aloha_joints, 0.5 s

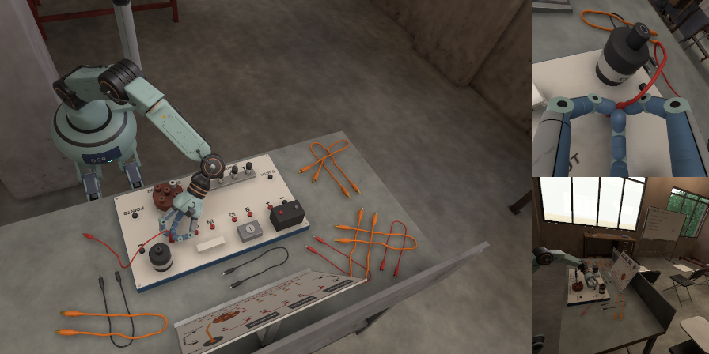R joints -32 41 72 -64 75 -155, 605 150 59, 42 -69 -59, -83 -56 7, 4, tips 0 -15 132, 11 6 132, 0 -2 122. Torso joints 128. Base. Camera 1153 115 1047, -52 32 -79, 40 91 10
[-0.562, 0.712, 1.250, -1.119, 1.307, -2.713, 0.03, 0.000, -0.015, 0.132, 0.011, 0.006, 0.132, 0.000, -0.002, 0.122, 0.128, 0.000, 0.000, 0.000]

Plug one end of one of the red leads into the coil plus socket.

[-0.558, 0.722, 1.256, -1.121, 1.299, -2.707, 0.00, 0.000, 0.002, 0.117, -0.004, -0.010, 0.115, -0.009, 0.004, 0.134, 0.128, 0.000, 0.000, 0.000]
